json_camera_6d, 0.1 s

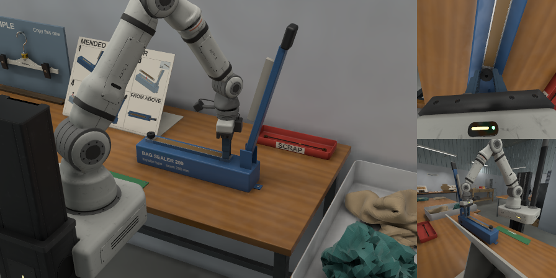R 55 39 1769, 0 87 49, 18 -48 86, 26. Base. Camera 1803, -1 -87 -49
{"arm": {"position": [0.055, 0.039, 1.769], "rotation": [-0.984, -0.082, 0.157, 0.177, -0.479, 0.860], "gripper": 0.026}, "base": [0.000, 0.000, 0.000]}

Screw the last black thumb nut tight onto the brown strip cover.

{"arm": {"position": [0.055, 0.038, 1.768], "rotation": [-0.740, -0.322, 0.591, 0.673, -0.362, 0.645], "gripper": 0.018}, "base": [0.000, 0.000, 0.000]}
